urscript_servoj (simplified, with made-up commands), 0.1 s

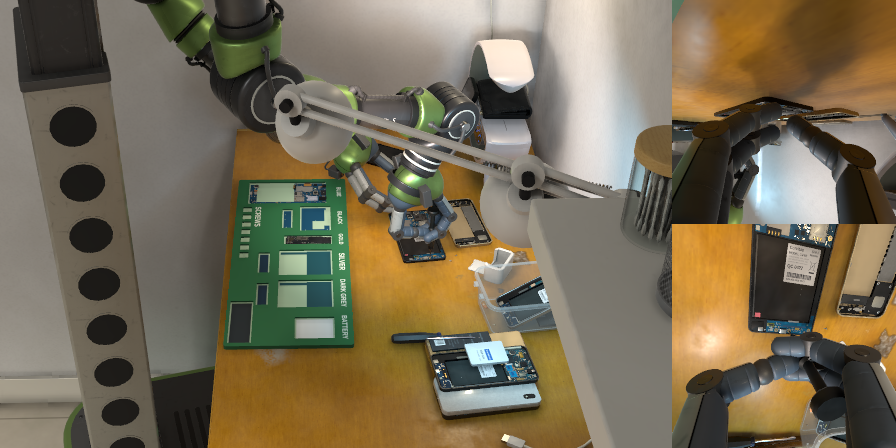R joints -14 1 73 4 -103 9, 403 -136 45, 19 1 -98, 98 11 19, 0, tips 0 4 125, 12 -1 128, -12 4 128. L joints -32 -12 59 -131 -27 26, 406 12 27, 48 -67 -57, 84 54 7, 4, tips 0 11 146, 12 -10 146, -12 -10 147. Torso joints 792. Base. Camera -116 -1398 1054, 23 78 -58, 96 -28 0
right: servoj([-0.2525, 0.0156, 1.2731, 0.0625, -1.7961, 0.1490])
right: rq_move(255)
right: set_thumb([0.000, 0.004, 0.125])
right: set_index([0.012, -0.001, 0.128])
right: set_middle([-0.012, 0.004, 0.128])
left: servoj([-0.5541, -0.2037, 1.0293, -2.2876, -0.4654, 0.4512])
left: rq_move(247)
left: set_thumb([0.000, 0.011, 0.146])
left: set_index([0.012, -0.010, 0.146])
left: set_middle([-0.012, -0.010, 0.147])
set_torso([0.792])
set_base([0.000, 0.000, 0.0000])

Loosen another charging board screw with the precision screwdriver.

right: servoj([-0.2830, 0.0125, 1.2712, -0.2540, -1.7438, -0.4756])
right: set_thumb([0.000, 0.018, 0.112])
right: set_index([0.012, -0.015, 0.119])
right: set_middle([-0.012, -0.007, 0.121])
left: servoj([-0.5549, -0.2017, 1.0233, -2.2890, -0.4672, 0.4521])
left: rq_move(245)
left: set_thumb([0.000, 0.012, 0.146])
left: set_index([0.012, -0.012, 0.147])
left: set_middle([-0.012, -0.010, 0.146])
